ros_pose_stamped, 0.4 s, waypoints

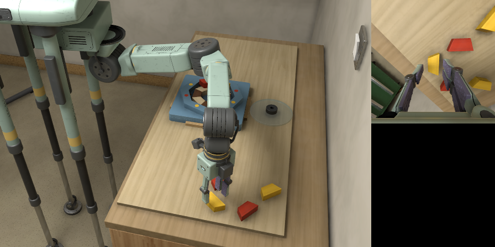R 613 -449 929, 0 0 -100, 72 69 0, 45. Base. Camera 616 -1156 1771, -8 76 -65, 99 11 0
pose: {position: {x: 0.6133, y: -0.4487, z: 0.9285}, orientation: {x: -0.393, y: -0.919, z: -0.002, w: 0.002}}
gripper: {position: 0.0447}
base: {forward: 0.0000, left: 0.0000, turn_left: 0.000}

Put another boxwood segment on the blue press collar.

pose: {position: {x: 0.6160, y: -0.4493, z: 0.9114}, orientation: {x: -0.396, y: -0.918, z: 0.001, w: 0.001}}
base: {forward: -0.0002, left: 0.0000, turn_left: 0.000}
